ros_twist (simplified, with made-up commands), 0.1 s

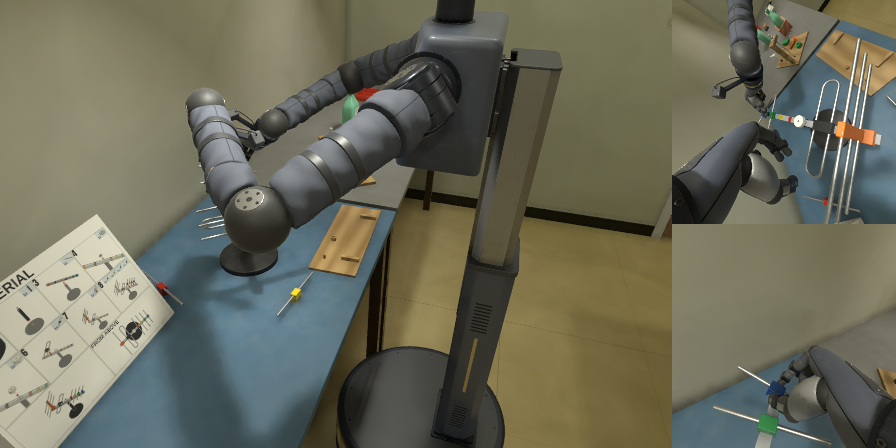R 628 -53 189, 42 32 -85, 65 -76 3, 4, tips 21 32 125, 19 56 126, 7 45 63, -10 43 56, -22 41 51. L 503 202 290, 30 17 -94, -14 98 13, 27, tips 15 -25 124, 24 -68 125, 6 -68 125, -10 -40 66, -22 -39 60. Camera -51 993 792, 27 -79 -55, -95 -32 0

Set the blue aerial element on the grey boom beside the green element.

right_twist: {linear: {x: -0.002, y: -0.001, z: -0.016}, angular: {x: 0.00, y: 0.00, z: 0.00}}
right_gripper: {position: 0.000}
right_thumb: {thumb_x: -0.014, thumb_y: -0.006, thumb_z: 0.009}
right_index: {index_x: 0.000, index_y: 0.000, index_z: 0.000}
right_middle: {middle_x: 0.000, middle_y: 0.000, middle_z: 0.000}
right_ring: {ring_x: 0.000, ring_y: 0.000, ring_z: 0.000}
right_little: {little_x: 0.000, little_y: 0.000, little_z: 0.000}
left_twist: {linear: {x: 0.000, y: 0.000, z: 0.000}, angular: {x: 0.00, y: 0.00, z: 0.00}}
left_gripper: {position: 0.028}
left_thumb: {thumb_x: 0.000, thumb_y: 0.000, thumb_z: 0.000}
left_index: {index_x: 0.000, index_y: 0.000, index_z: 0.000}
left_middle: {middle_x: 0.000, middle_y: 0.000, middle_z: 0.000}
left_ring: {ring_x: 0.000, ring_y: 0.000, ring_z: 0.000}
left_little: {little_x: 0.000, little_y: 0.000, little_z: 0.000}
